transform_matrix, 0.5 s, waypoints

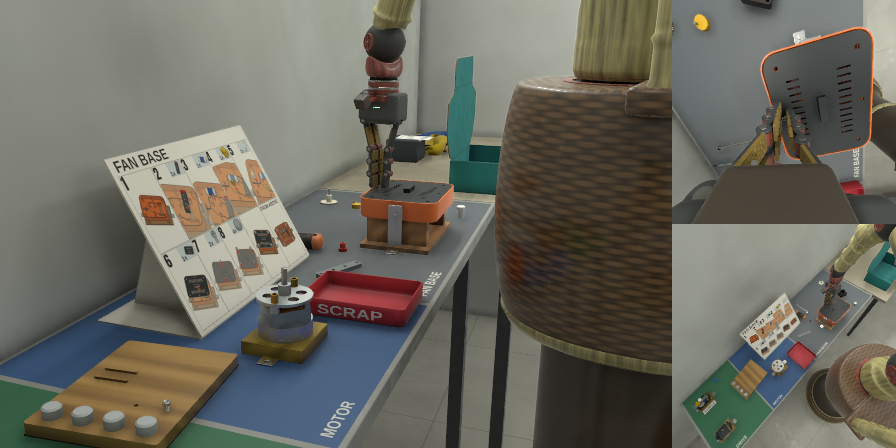R 543 -265 120, 1 1 -100, -100 4 -1, 7. Base. Camera -88 995 414, 49 -83 -27, -86 -51 0
matrix: -0.036 -0.999 0.006 0.543 -0.999 0.036 0.008 -0.265 -0.008 -0.006 -1.000 0.120; gripper: 0.007
base: 0.000 0.000 0.000

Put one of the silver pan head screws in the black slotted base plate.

matrix: -0.734 -0.680 0.003 0.539 -0.680 0.734 0.005 -0.265 -0.006 0.002 -1.000 0.121; gripper: 0.000
base: 0.000 -0.001 0.000
